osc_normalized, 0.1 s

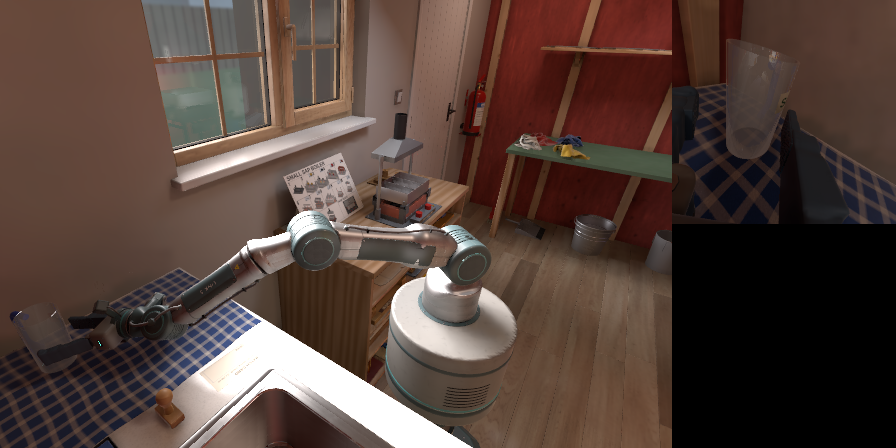R -55 961 195, 24 96 -18, 97 -24 1, 90. Base. Camera -742 401 822, 87 -8 -48, -8 -100 1

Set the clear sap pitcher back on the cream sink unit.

[0.015, 0.063, -0.014, 0.000, 0.000, 0.000, -1.00, 0.000, 0.000, 0.000]
